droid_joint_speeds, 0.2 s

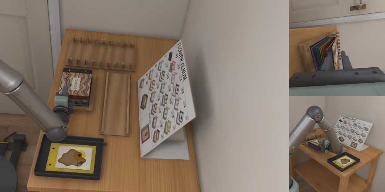R joints 25 31 12 120 69 85 -59, 459 112 73, -2 99 -15, 0 15 99, 24. Torso joints 330. Camera 633 -842 1093, 10 69 -72, 99 -1 13

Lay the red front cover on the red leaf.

[-0.06, -0.17, -0.07, -0.01, -0.14, -0.16, 0.16, 0.78, 0.001]
